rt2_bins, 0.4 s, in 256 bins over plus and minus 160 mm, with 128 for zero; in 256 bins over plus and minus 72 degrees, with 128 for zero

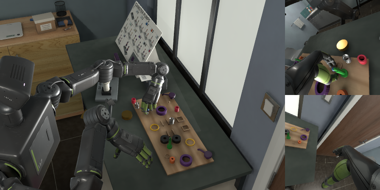R 426 -2 281, 0 0 -100, 100 0 0, 96, tips 15 -12 123, 21 106 124, 4 106 125, -13 107 122, -28 104 102. L 413 521 24, -1 0 -100, 35 94 0, 27, tips 15 -26 125, 24 -67 126, 6 -68 126, -10 -40 66, -21 -39 60. Base. Camera 565 -705 1183, -11 75 -65, 99 15 0

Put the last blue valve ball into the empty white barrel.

0 128 128 128 128 128 128 0 128 128 128 128 128 128 128 128 128 128 128 128 128 128 128 128 128 129 128 128 128 205 128 122 128 128 133 128 128 133 128 128 128 128 128 128 128 128 128 128
